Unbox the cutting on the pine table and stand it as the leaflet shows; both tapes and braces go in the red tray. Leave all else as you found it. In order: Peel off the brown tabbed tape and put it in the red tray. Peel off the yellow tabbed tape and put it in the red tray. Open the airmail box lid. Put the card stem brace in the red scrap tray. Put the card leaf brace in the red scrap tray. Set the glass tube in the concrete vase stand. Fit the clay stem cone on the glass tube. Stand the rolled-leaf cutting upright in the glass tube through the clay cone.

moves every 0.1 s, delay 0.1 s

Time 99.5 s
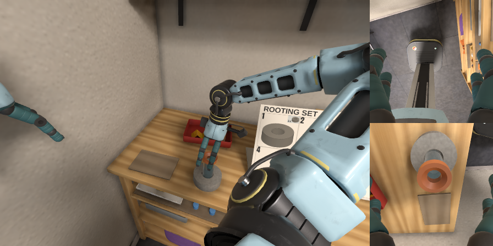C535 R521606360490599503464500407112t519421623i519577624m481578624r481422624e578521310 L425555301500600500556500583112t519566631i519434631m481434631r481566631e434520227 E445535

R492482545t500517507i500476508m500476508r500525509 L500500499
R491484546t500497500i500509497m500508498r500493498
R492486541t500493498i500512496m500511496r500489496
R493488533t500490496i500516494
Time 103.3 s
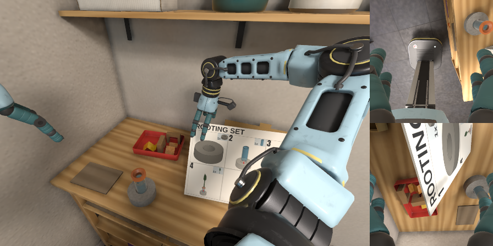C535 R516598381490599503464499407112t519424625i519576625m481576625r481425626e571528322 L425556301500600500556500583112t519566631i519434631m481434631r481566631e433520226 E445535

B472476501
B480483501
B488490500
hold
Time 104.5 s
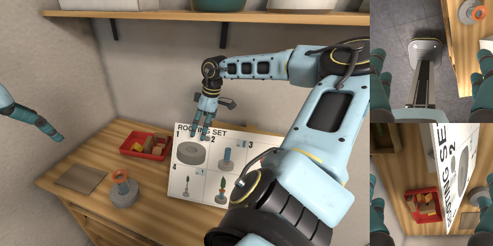C535 R517598381490599503464499407112t519424625i519576625m481576625r481425626e572528322 L425556301500600500556500583112t519566631i519434631m481434631r481566631e434520227 E445535

hold
hold
R509497500500504502500
R517496501499508505500
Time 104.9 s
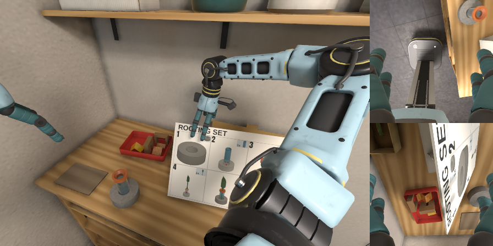C535 R517598381490599503463499407112t519424625i519576625m481576625r481425626e573528322 L425556301500600500556500583112t519566631i519434631m481434631r481566631e434520227 E445535

R527493503499513508500
R534492504498517510500
R539490505498520511500
R540490505497522511500
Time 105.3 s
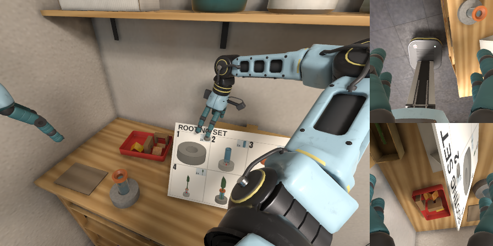C535 R526596383481598504449493414112t519424625i519576625m481576625r481425626e577527317 L425556301500600500556500583112t519566631i519434631m481434631r481566631e434520227 E445535

R539490505497523510500
R537491505496523509500
R535492504496523508500
R533493503495524508500
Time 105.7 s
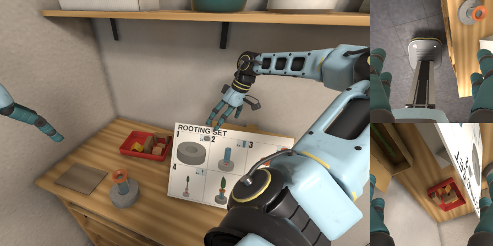C535 R538593385471596505431483430112t519424625i519576625m481576625r481425626e581527311 L425556301500600500556500583112t519566631i519434631m481434631r481566631e434520227 E445535

R532494503494524506500
R531495503494524505500
R530498503493524503500
R530501503493524502500
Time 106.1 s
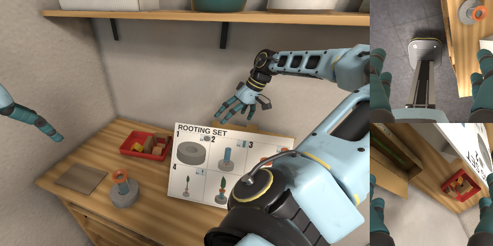C535 R547592387467594507416474452112t519424625i519576625m481576625r481425626e582526309 L425556301500600500556500583112t519566631i519434631m481434631r481566631e434520227 E445535

R530505503492524500500
R530508503492524499500
R531512504492524497500
R531516504492523495500
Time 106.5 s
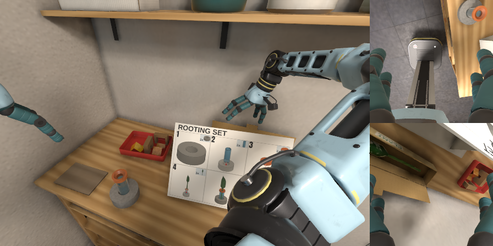C535 R557595389469595507407471478112t519424625i519576625m481576625r481425626e581526310 L425556301500600500556500583112t519566631i519434631m481434631r481566631e434520227 E445535

R533521505493523493500
R534525505493522491500
R536530507494522489500
R539534508494522488500
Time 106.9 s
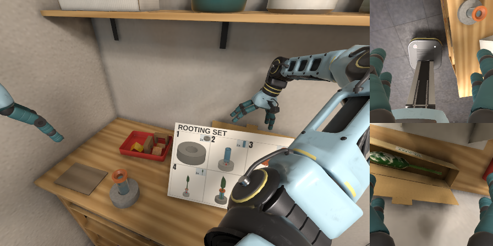C535 R568602391479598505402479504112t519424625i519576625m481576625r481425626e579526314 L425556301500600500556500583112t519566631i519434631m481434631r481566631e434520227 E445535

R541540509496521487500
R543543509497520486500e492519524
R539540508498517486500e493520522
R533534506499513488500
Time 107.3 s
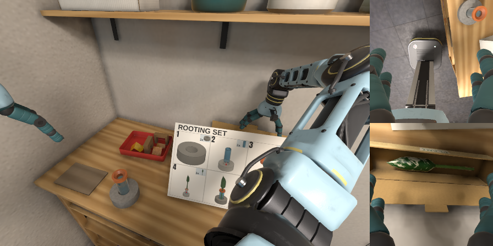C535 R581615394493600504404493526112t519424625i519576625m481576625r481425626e576531321 L425556301500600500556500583112t519566631i519434631m481434631r481566631e434520226 E445535

R522522504500509491500
R512512501
hold
hold
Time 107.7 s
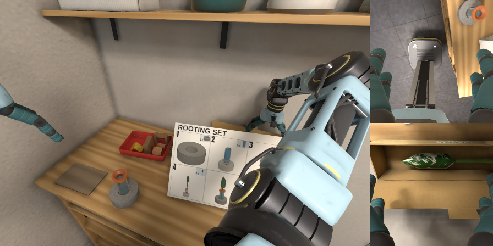C535 R586621396501600504406500534112t519424625i519576625m481576625r481425626e575534324 L425556300500600500556500583112t519566631i519434631m481434631r481566631e434520226 E445535

hold
hold
R501513496501500500500
R501526494
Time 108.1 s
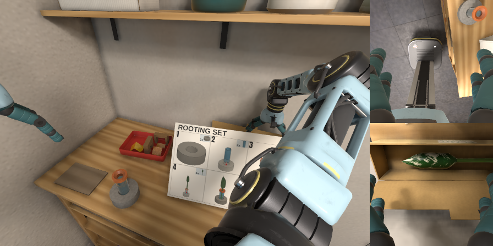C535 R586622395501600504406500534112t519424625i519576625m481576625r481425626e575534324 L425556301500600500556500583112t519566631i519434631m481434631r481566631e434520227 E445535

R501536493501501500500
R501540494
R501540496501501499500
R501539497
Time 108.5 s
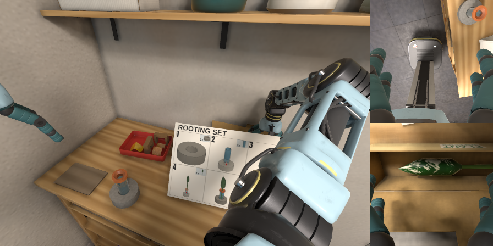C535 R587634394501600504406500534112t519424625i519576625m481576625r481425626e575539327 L425556301500600500556500583112t519566631i519434631m481434631r481566631e434520227 E445535

R500539498
R500538498501500500500
R501535500
R501531502
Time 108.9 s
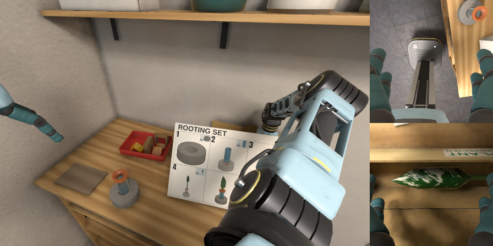C535 R587647394502600505406500535112t519424625i519576625m481576625r481425626e574546330 L425556301500600500556500583112t519566631i519434631m481434631r481566631e434520226 E445535

R502526503
R502522504
R502519504
R501517503
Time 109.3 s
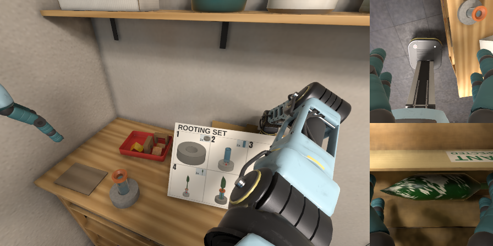C535 R587655396501600505406500535112t519424625i519576625m481576625r481425626e572553333 L425556301500600500556500583112t519566631i519434631m481434631r481566631e434520226 E445535

R501512501
hold
hold
hold
